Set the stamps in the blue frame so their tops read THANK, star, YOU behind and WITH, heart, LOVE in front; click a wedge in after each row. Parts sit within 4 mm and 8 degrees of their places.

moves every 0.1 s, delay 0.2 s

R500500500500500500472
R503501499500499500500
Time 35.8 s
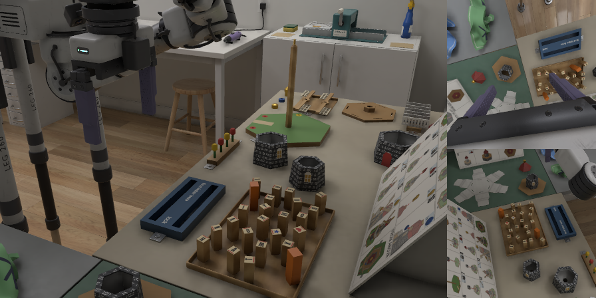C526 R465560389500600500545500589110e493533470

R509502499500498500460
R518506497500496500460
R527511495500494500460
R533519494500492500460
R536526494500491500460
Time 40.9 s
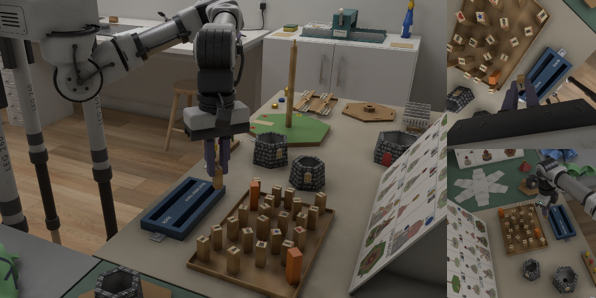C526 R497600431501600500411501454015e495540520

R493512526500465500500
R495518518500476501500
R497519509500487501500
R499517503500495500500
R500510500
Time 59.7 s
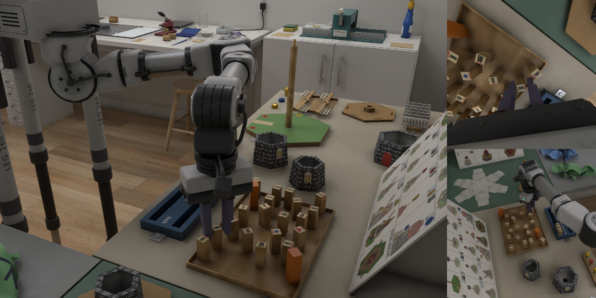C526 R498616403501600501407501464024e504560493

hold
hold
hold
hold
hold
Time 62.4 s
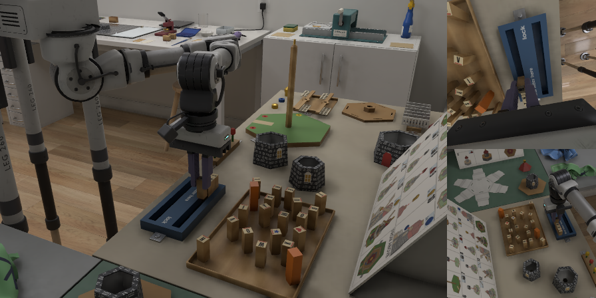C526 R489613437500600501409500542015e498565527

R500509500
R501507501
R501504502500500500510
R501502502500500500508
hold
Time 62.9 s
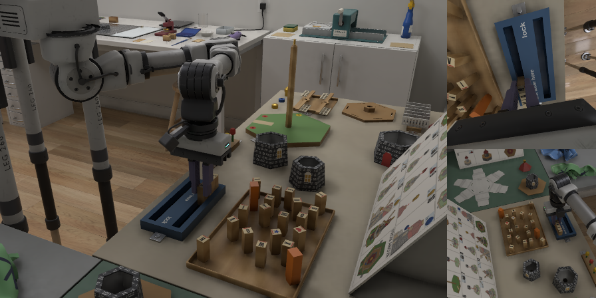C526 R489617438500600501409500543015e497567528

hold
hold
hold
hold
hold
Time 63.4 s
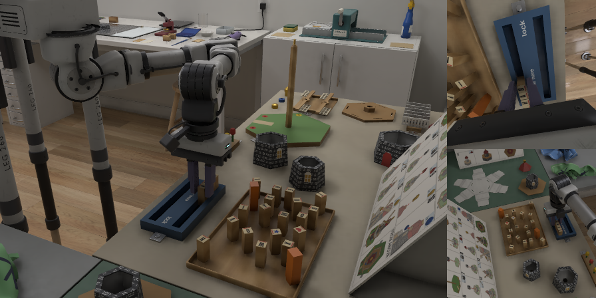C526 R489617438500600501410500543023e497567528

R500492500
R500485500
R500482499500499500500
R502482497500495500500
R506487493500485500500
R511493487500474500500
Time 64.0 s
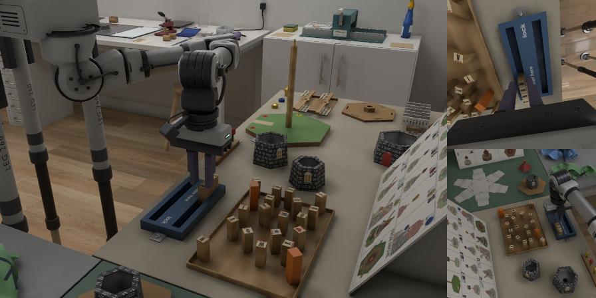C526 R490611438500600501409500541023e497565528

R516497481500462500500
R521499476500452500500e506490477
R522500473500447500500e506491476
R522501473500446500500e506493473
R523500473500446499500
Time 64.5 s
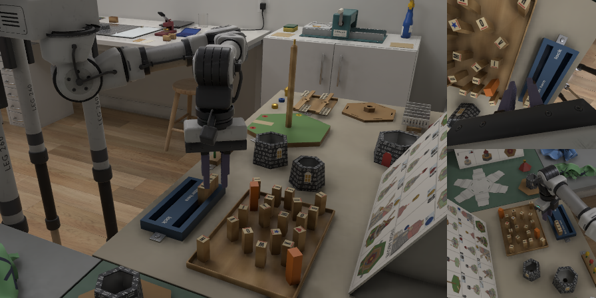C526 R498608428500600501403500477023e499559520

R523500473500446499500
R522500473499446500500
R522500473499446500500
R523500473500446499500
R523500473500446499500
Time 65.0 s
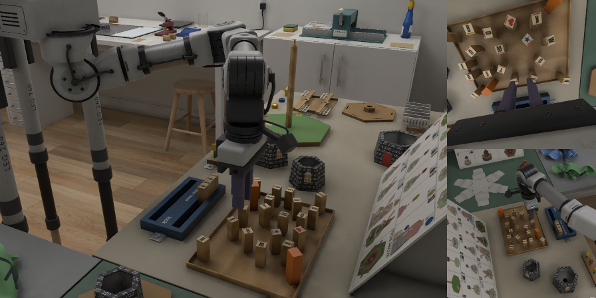C526 R510608414500600501468501405023e502554506

R522501473500446500500
R522501473500447500500e499499470
R521502475500450499500e499501471
R518503478500455499500
R513506484500467499500
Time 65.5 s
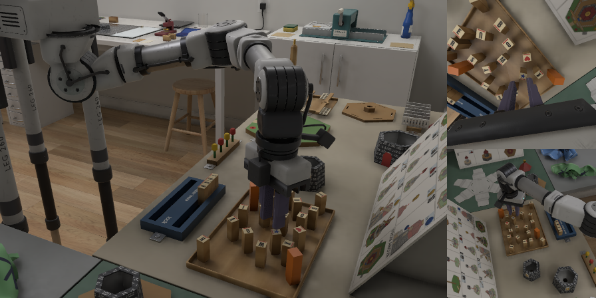C526 R523608400500600501562501422023e503551490

R508509490500480499500
R504507496500491500500
hold
hold
hold
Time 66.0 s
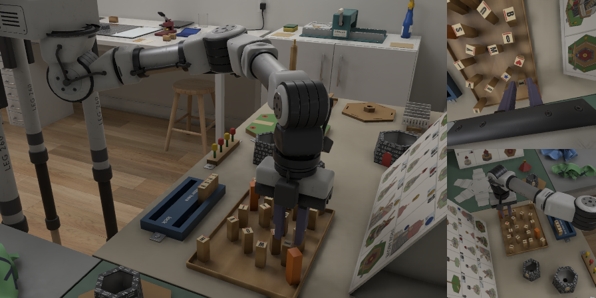C526 R528611394500600501590500456023e502552481

R501505500500500499500
R501510500
R500514500
R500513500499500500477
R500508500
hold
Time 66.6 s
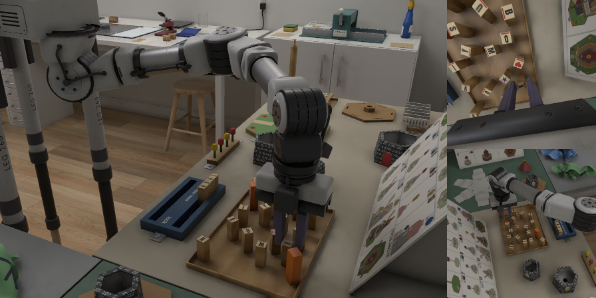C526 R528615394501600501590499456023e502554481

R500500500
hold
hold
hold
hold
R500493500
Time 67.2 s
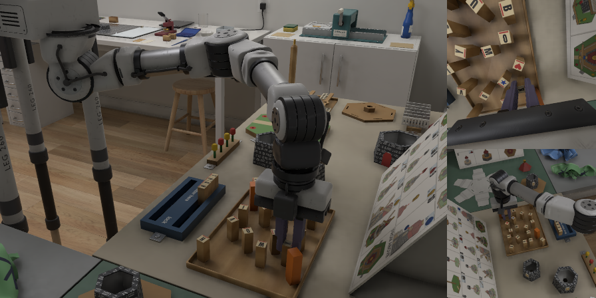C526 R528617394501600500590499456015e503555481

R500484500
R500475500
R499471502501502500500
R496472505501510500500
R491478509500520501500
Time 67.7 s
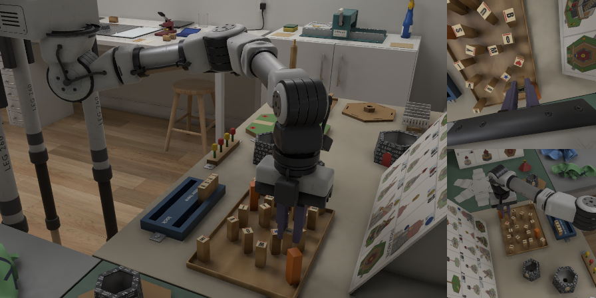C526 R528609394501600500590499455015e502552481

R485486515500533501500
R480493520500544500500
R477497522500551500500
R476499523501553500500
R476500524501554501500e502510525
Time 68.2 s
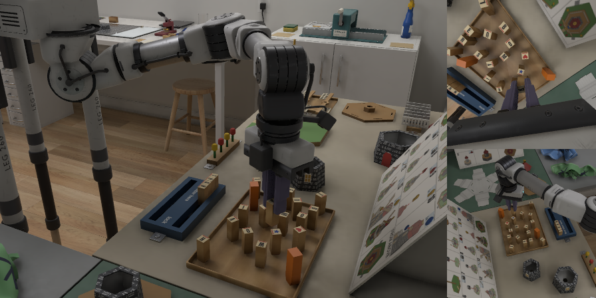C526 R519600402501600500543500409015e502548492

R476500524500554501500
R476500524500554501500
R476500524501554500500
R476499524501554500500
R476500524500554501500
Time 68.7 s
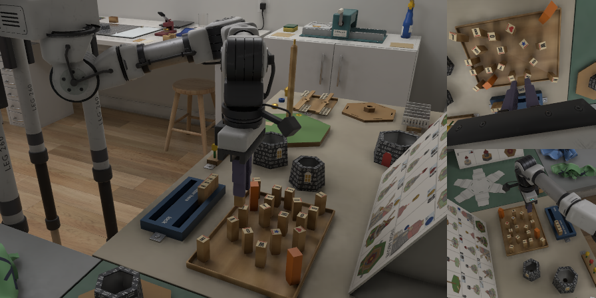C526 R507600414501600500455501411015e502551503

R476500524500554501500
R476500524501554500500e496504522
R477503523501552500500e494497521
R478507521501549501500
R483516517500539501500
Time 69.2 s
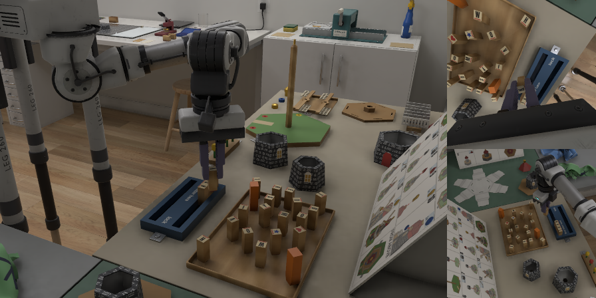C526 R494600426501600501400501491015e500555515

R488524512500527500500
R494524506500514500500
R498518502500505500500
R500510500
hold
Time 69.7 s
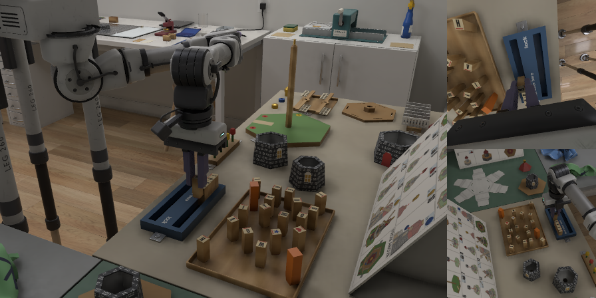C526 R487610433500600501410500543015e499561523

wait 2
R501501501
R501503502
R500506501
R500508500
R500509500
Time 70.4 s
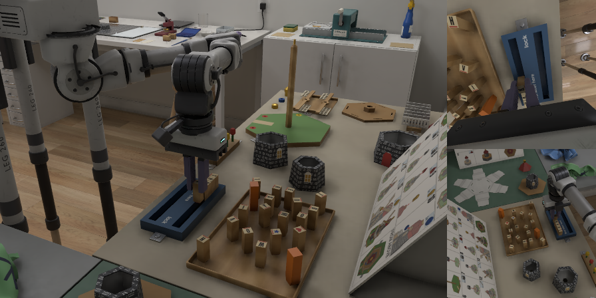C526 R487612433500600501410500543015e499563523

R500509501
R501507501
R501504502500500500511
hold
hold
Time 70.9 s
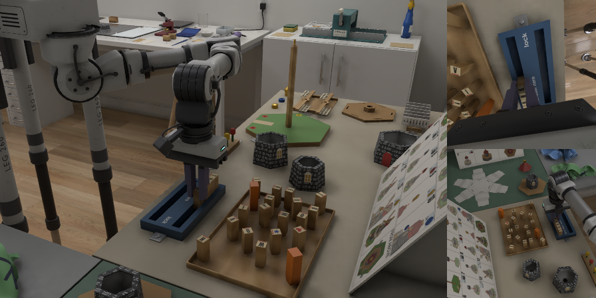C526 R488617434500600501410500543015e499565524

hold
hold
hold
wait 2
R501493500
R501485500
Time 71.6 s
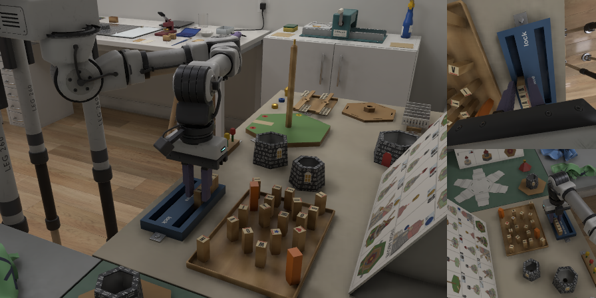C526 R488617434500600501410500543026e499565524

R501481499500499500500
R503482496500498500500
R512487488500495500500
R522492479500490500500
R532497469500485500500
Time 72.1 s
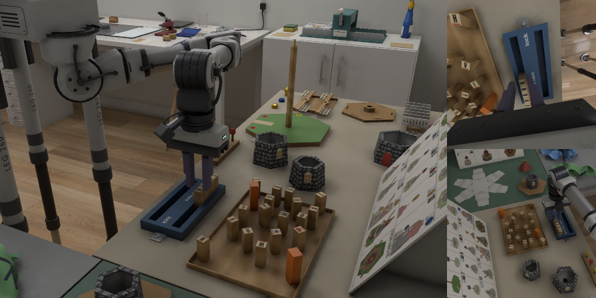C526 R488610433500600500409500541026e499561523

R539499461500482500500
R543500457500480500500
R544501457500479500500e506499456
R541502460500481499500e504502457
R536504464500483499500
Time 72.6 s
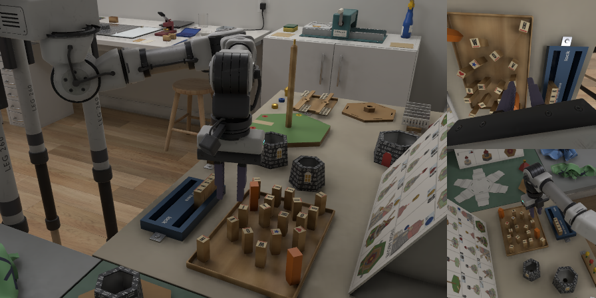C526 R506608416500600501401500515026e503558507

R527507474499487499500
R517509484499492499500
R508507492
hold
hold
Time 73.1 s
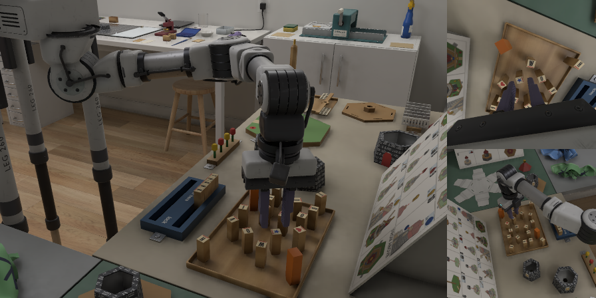C526 R523610400500600501401500487026e504560489

hold
R500506500
R500512501
R500514501
R500513500500500500474
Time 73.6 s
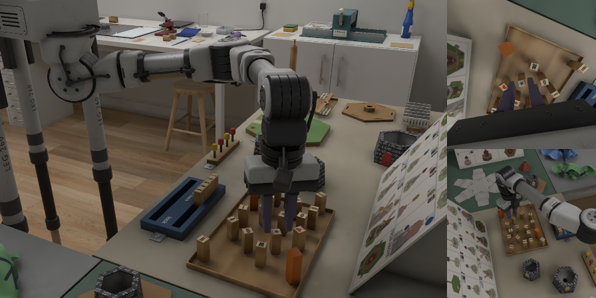C526 R523612400501600501401501487026e504560488

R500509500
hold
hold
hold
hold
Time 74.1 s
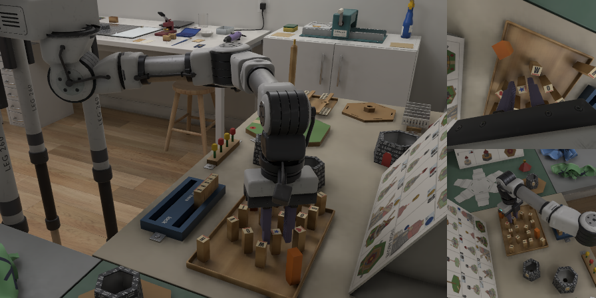C526 R524617400501600501401501487026e504563489

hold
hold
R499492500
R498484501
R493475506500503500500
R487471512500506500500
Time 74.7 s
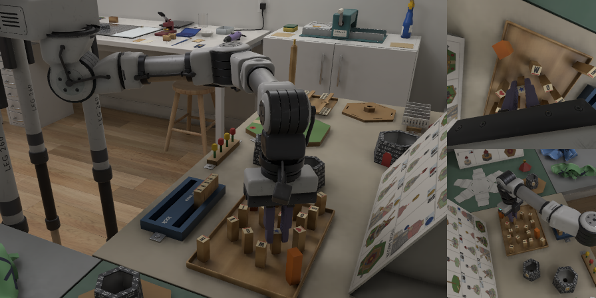C526 R523616400501600501401501487015e504562489

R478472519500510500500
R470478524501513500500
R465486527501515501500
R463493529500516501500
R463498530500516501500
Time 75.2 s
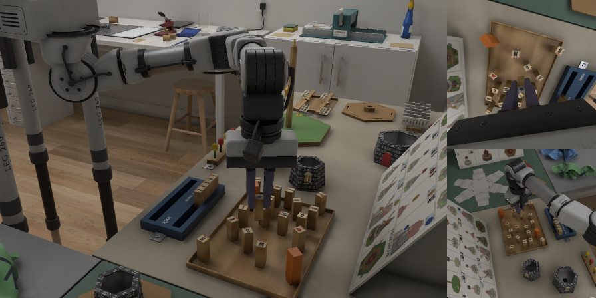C526 R514602407501600501400501501015e503555497

R463500530501516501500e497505527
R464503529501516501500e497508524
R467508526500515501500
R474516520500512501500
R481523514500508501500
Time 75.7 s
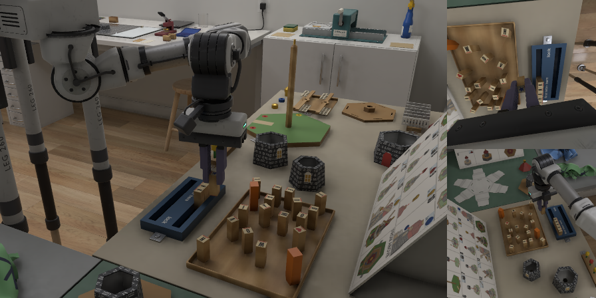C526 R494601423501600501405501530015e501556512

R490523507
R496518503500501500500
R499510500500501500500
hold
hold
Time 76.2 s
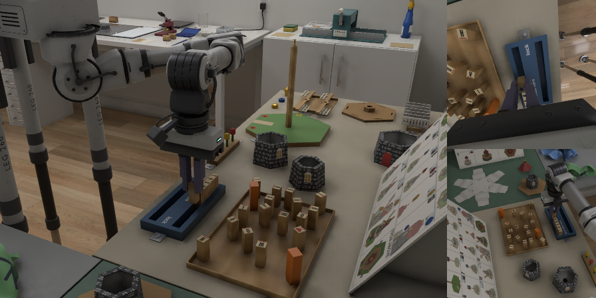C526 R486611429500600501409500542015e500562519

R500500500
hold
R501502501
R501504502
R501506502
R500507501
R500509500
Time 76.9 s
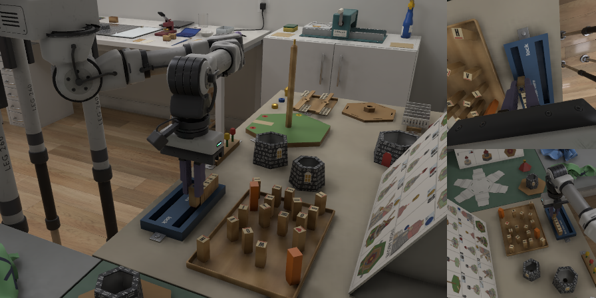C526 R486612430500600501410500543015e500563519

R500509500
R501507501
R501504502500500500510
R501501502500500500506
hold
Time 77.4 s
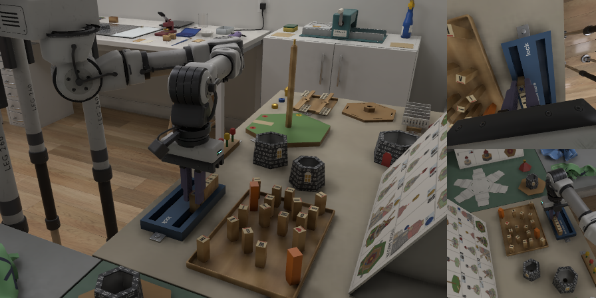C526 R486617430500600501410500543015e500565520

R500500500
hold
hold
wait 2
R500493500
R500485500
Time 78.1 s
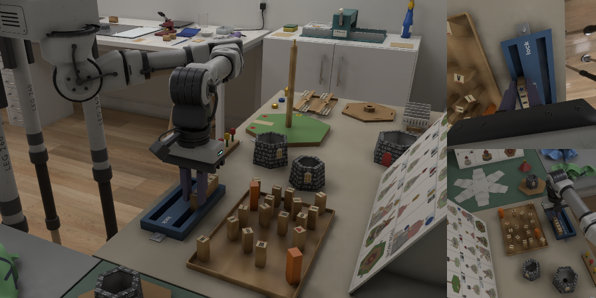C526 R486617430500600501410500543021e500565520

R501481500500498500500
R502482500500495500500
R507487498500486500500
R512492497500476500500
R517497495500464500500
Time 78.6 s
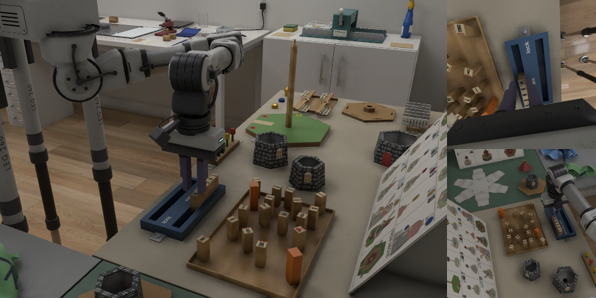C526 R486610430500600500408500540021e500561520

R521499494500455500500e500494496
R523500493500450500500
R524501493500449500500
R524500493500449500500
R524500493500449500500
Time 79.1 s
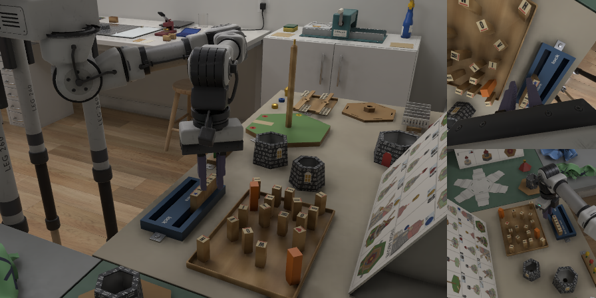C526 R496608428500600501404500472021e500557519

R524500493500449499500
R524500493500450499500e501494493
R523500493500450499500
R523501493500450500500
R522501494499453500500
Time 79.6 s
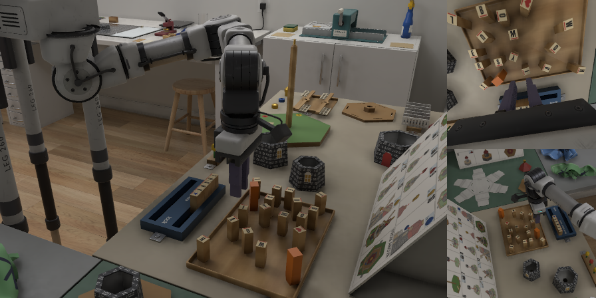C526 R509608424500600501468501405021e500552515

R520502495499458499500
R514506496500469499500
R508508497500481500500
R504506499500491500500
hold
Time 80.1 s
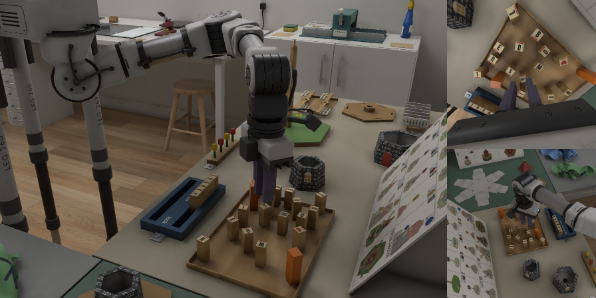C526 R520609421501600501545500411021e500549511

hold
R500503500
R501507500
R501510500
R500512499
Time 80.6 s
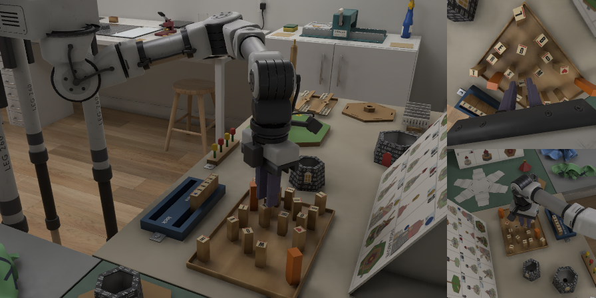C526 R521611421501600501552500415021e501550510

R499511499
R500509500500500500479
hold
hold
hold
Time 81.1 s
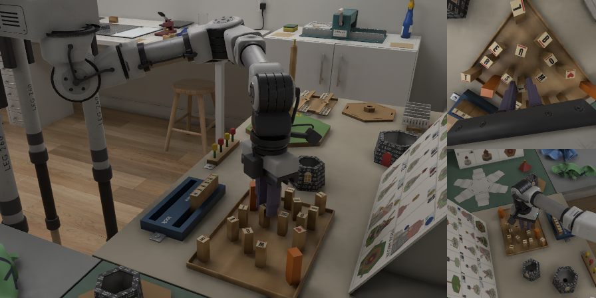C526 R521617421501600501552500415021e501553510

hold
hold
hold
hold
R500493500
R499485500
